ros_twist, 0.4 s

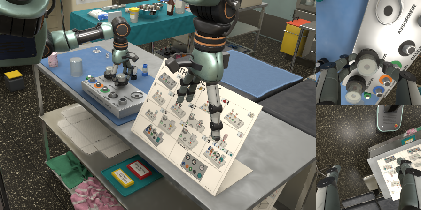R 409 -384 365, 0 0 -100, 0 100 0, 126, tips 0 -75 146, 12 74 147, -12 74 147. L 434 360 80, 1 1 -100, -78 -63 -1, 47, tips 0 31 145, 12 -34 147, -12 -32 147. Base. Camera 99 -914 736, 32 80 -51, 94 -34 6

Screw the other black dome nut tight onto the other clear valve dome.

right_twist: {linear: {x: 0.000, y: 0.001, z: 0.000}, angular: {x: 0.00, y: 0.00, z: 0.00}}
right_gripper: {position: 0.126}
right_thumb: {thumb_x: 0.000, thumb_y: 0.000, thumb_z: 0.000}
right_index: {index_x: 0.000, index_y: 0.000, index_z: 0.000}
right_middle: {middle_x: 0.000, middle_y: 0.000, middle_z: 0.000}
left_twist: {linear: {x: 0.001, y: 0.004, z: -0.001}, angular: {x: 0.00, y: 0.00, z: -2.16}}
left_gripper: {position: 0.032}
left_thumb: {thumb_x: 0.000, thumb_y: 0.000, thumb_z: 0.000}
left_index: {index_x: 0.000, index_y: 0.000, index_z: 0.000}
left_middle: {middle_x: 0.000, middle_y: 0.000, middle_z: 0.000}
cmd_vel: {linear: {x: 0.000, y: 0.000}, angular: {z: 0.000}}
